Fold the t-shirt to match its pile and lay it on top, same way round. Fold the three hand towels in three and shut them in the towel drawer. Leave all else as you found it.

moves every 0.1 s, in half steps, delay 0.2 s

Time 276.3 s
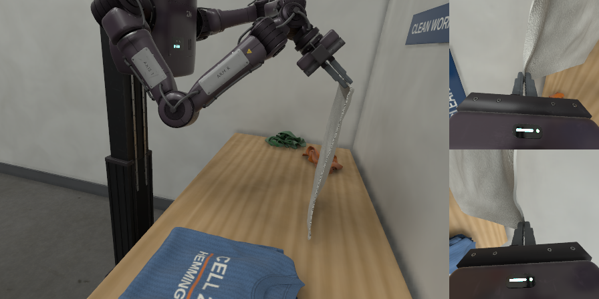C521 R580519426573564477561423481002e472542430 L600519486573564477439577519004e540464575

R520504490 L523504493e505500485
R511500495 L511500495
L499500498
R496498500
hold
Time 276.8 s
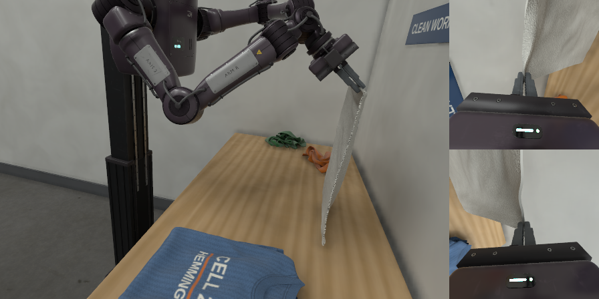C521 R587521423573564477561423481002e474539428 L606521484573564477439577519004e541464573

hold
hold
hold
R497498497
hold
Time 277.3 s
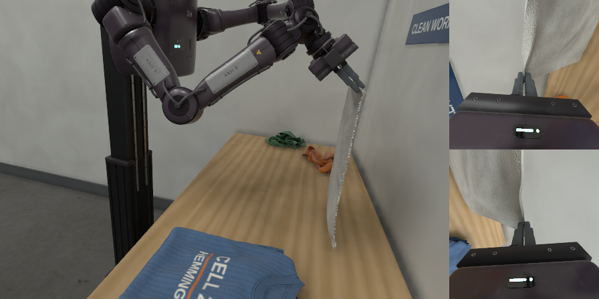C521 R587521423573564477561423481002e474539428 L606521484573564477439577519004e541465573

hold
hold
hold
R484508504500500500500 L484506504
R469518509501500502500 L471516508500500500500
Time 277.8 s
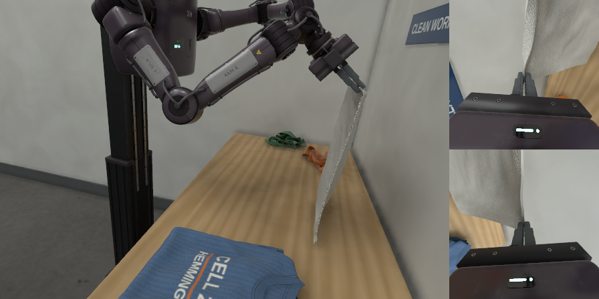C521 R587521423573564477561423481002e474539428 L606521484573564477439577519004e541465573

R456524514502500504500 L458524513501500502500
R450528514500500504500 L450528516502500504500
R448534515500500504500 L448534515502500504500
R450536514502500504500 L450536514502500504500
R451536514502500504500 L451536514502500504500e500506504
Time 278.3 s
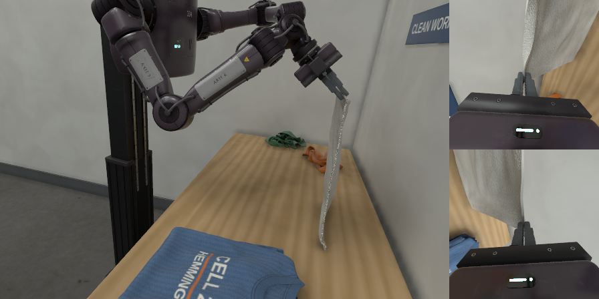C521 R577528426571566477563425481002e468544429 L597527487572566477437575520004e541466576

R452536515502500506500 L451536514502500506500
R452538515502500506500 L451536514502500506500
R451538514502500506500 L452538515502500506500
R451540514502500506500 L452540515502500506500
R451540514502500506500 L451540514502500506500
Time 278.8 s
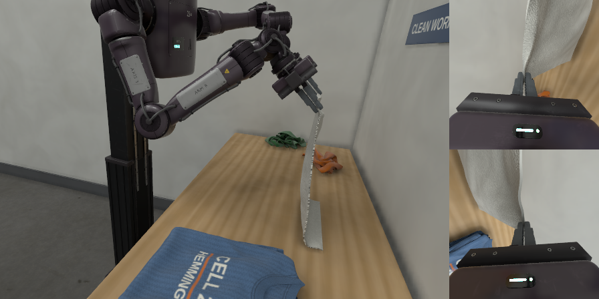C521 R564538431568570478567429479002e456551430 L584538491568570478434572521004e541469578

R453540513501500508500 L451540514503500507500
R453540513501500508500 L453540513503500507500
R453542513502500506500 L454542515503500507500e504512494
R454542515502500506500 L454542515503500507500e504512494
R453540513503500507500 L453540513502500506500e502514495
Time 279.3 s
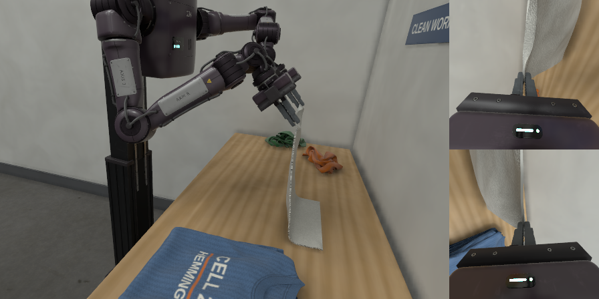C521 R552550435564574480571433478002e443555429 L571550495564574480429567523004e541473578

R453542513503500507500 L451542514503500507500e503516492
R454542515501500508500 L454540515501500508500e505518496
R454540515501500508500 L454542515503500507500e503518492
R453542513504500509500 L454542515504500509500e506516489
R451542514505500511500 L451542514503500512500
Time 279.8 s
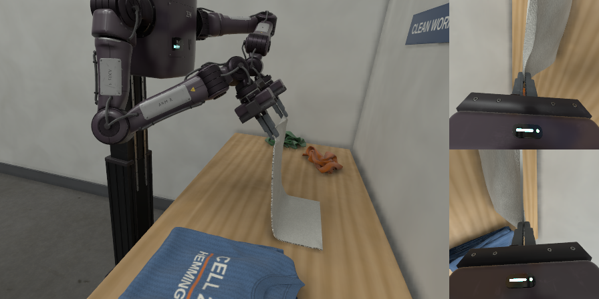C521 R540561438559579481575438477002e429556426 L559562499559579481425562524004e542477577

R452542515503500512500 L451542514503500512500
R452542515503500512500 L452542515505500511500
R453542513503500512500 L454542515505500511500
R454542515505502511500 L454542515503500512500
R452542515505502511500 L452542515503500512500
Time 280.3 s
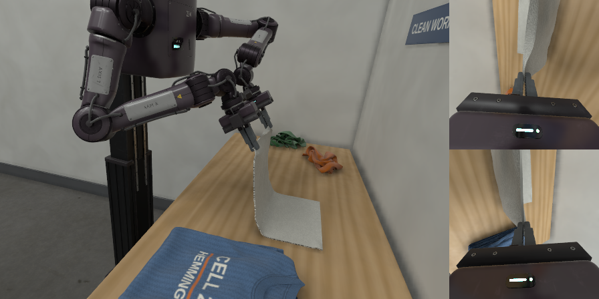C521 R527573442551585484581447475002e418554425 L547574503551585484420553526004e543483574

R452542515503500512500 L452542515505500511500
R452544515503500512500 L452542515505500511500e501520487
R454544515505500511500 L454542515505500513500e502518490
R454542515505500511500 L454542515503500514500e497522497
R454542515503500512500 L454542515503500512500
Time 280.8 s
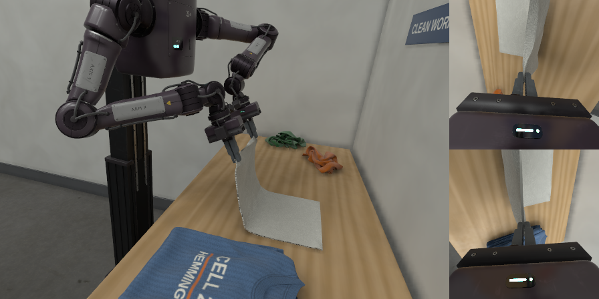C521 R514586446541590486586456473002e409552423 L534586507542590487414544528004e544490572

R454542515503500512500 L455542516504500509500
R454542515505500511500 L454542515504500509500
R452544515505500511500 L454544515502500510500
R452544515502500510500 L454544515503500512500
R454544515502500510500 L457542516505500511500e497522493
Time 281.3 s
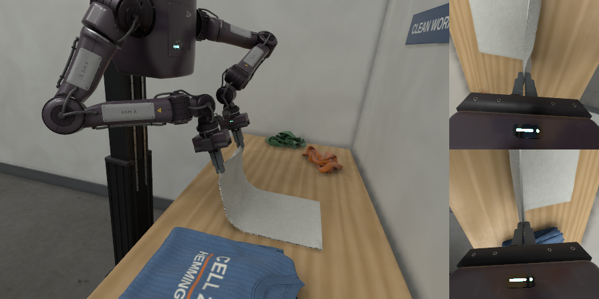C521 R502598450532594490590467471002e402549423 L522598511532594490410534529004e543497570

R456544514505500511500 L456542514504500509500e497522488
R456544514505500511500 L454542515502500510500
R454542515502500510500 L455542516502500510500e486534508
R456540514502500510500 L459540515502500510500e483538516
R462536513503500507500 L462536513504500509500e487532510
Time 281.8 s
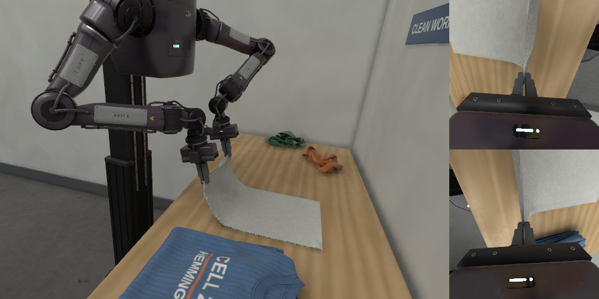C521 R490610454522597493593476470002e397546420 L510610515523597493408524530004e542505569

R468528511502500506500 L470528510503500507500e493520499
R477520507502500506500 L479522507502500506500
R489512505 L488512503
R494504502 L494502502
hold
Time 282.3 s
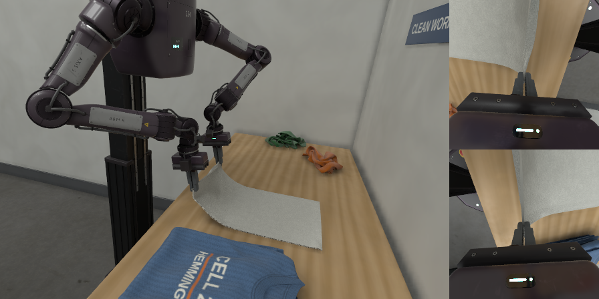C521 R482618456517599495594483470002e395544418 L502619517517598495406518530004e539512570

hold
R498498501
hold
L499500503
R499500503 L500500504
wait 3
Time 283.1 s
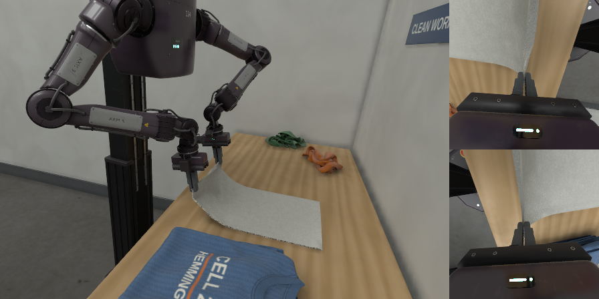C521 R482618456516599495594483470002e395544419 L502619518517598495406518530004e538513570

R510494498499500503500 L509494496501500502500
R521488493500498504500 L520488492500498504500
R533486491502498506500 L532486489500498506500
R538486488503500507500 L538484488503500507500
R540488488501500508500 L540486488503500507500
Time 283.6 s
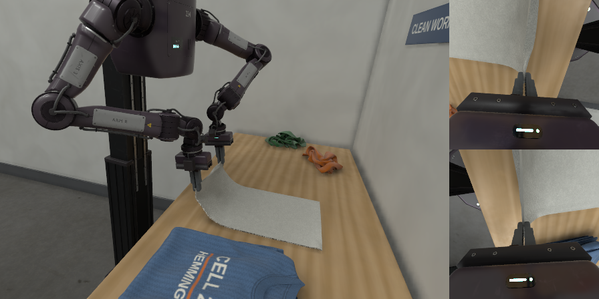C521 R485617455514599495594485471002e395546424 L505617516515599495406516530004e539511571

R540490488500500506500 L540490486501500508500
R541492485500500506500 L539492484501500508500
R540494486501500508500 L539492484503500507500e507484491
R540496488502500506500 L540496486503500507500e508484488
R540498488502500506500 L540498486502500506500e507486491
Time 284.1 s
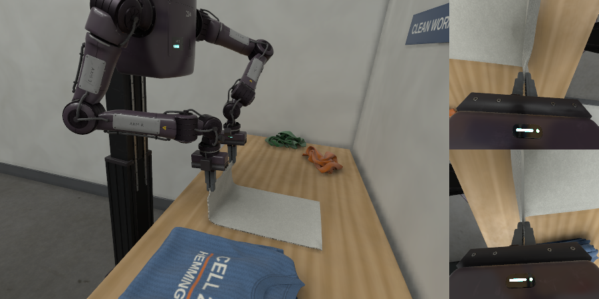C521 R497614452508600497595492470002e403554443 L517614513508600497405508530004e540506572

R540502486 L540502486502500504500e505492491
R542504487502500504500 L544506486502500504500e504496490
R543510484 L544510486e504498490
R544512486501500502500 L541512485502500504500e504500483
R541514485501500502500 L540514486e503502481
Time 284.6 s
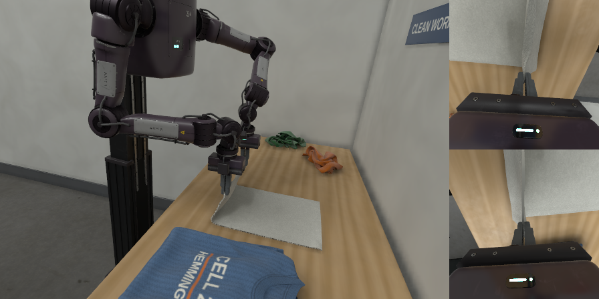C521 R509615448503600499595497470002e417558450 L529615509503600499405503530004e542503569

R540516486502500504500 L540516486501500502500e502504480
R536518487 L536518487502500504500
R532518489499500503500 L532518489
R528522490500500504500 L530520490502500504500
R528524490 L528524490
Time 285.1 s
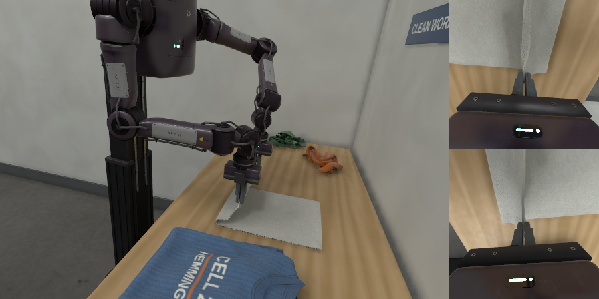C521 R521620444500600500596500470002e431559448 L541620505500600500405500530004e543504564

R526528489502502504500 L527530491500500504500
R524534490 L525534492500500504500
R525538492502500504500 L525536492502498504500
R522538491 L521538493
R519538494501500502500 L518538492502500504500
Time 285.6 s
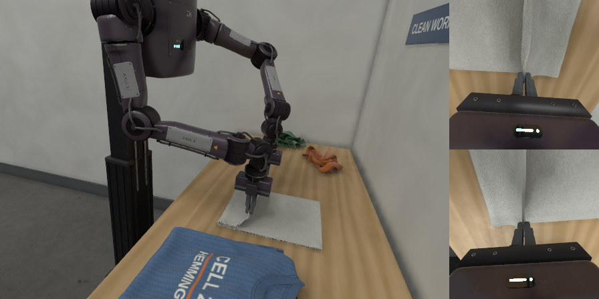C521 R529629442496600500595504470002e442557444 L549629502496600500405496530004e542509558

R513538495502500504500 L513538495
R509530496 L511530495501500502500
R506522500 L506522498
R502510499500500500500 L502510499
R497502499 L498502501
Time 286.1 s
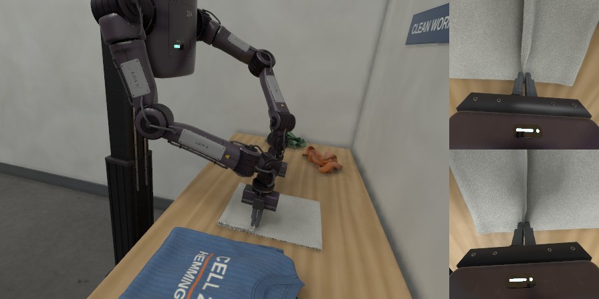C521 R534639440494600501595507470002e452554441 L554639501494600502405493530004e539516549

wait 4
R497498499
hold
hold
hold
R497500499500500500531 L498498501500500500530
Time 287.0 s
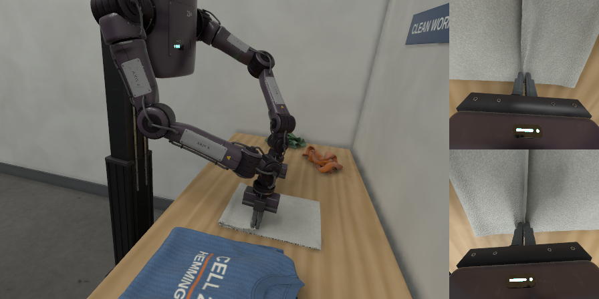C521 R535640440493600501595507470003e454554441 L554640501494600502405494530004e538517548

hold
hold
hold
hold
hold
hold
